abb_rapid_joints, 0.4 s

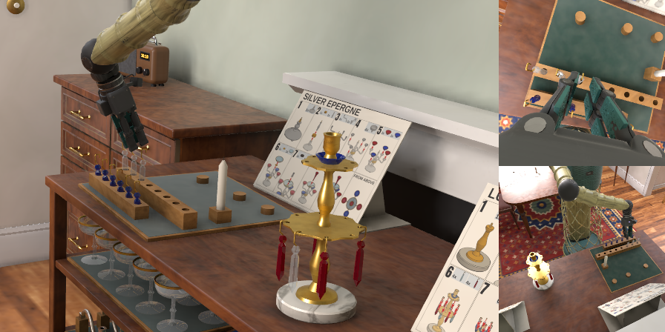R joints 94 9 61 107 58 67 109, 657 154 158, 42 2 -91, 3 -100 0, 22. Torso joints 848. Base. Camera -111 -1728 657, 49 83 -26, 87 -49 7
MoveAbsJ [93.6,9.1,61.1,107.5,57.9,67.4,108.8], vmax, fine, tool0;
g_MoveTo 22.0;
Set_torso [847.5];
Set_base [0.0,0.0,0.0];

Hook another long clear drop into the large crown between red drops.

MoveAbsJ [92.1,8.5,60.1,106.0,56.4,66.3,108.7], vmax, fine, tool0;
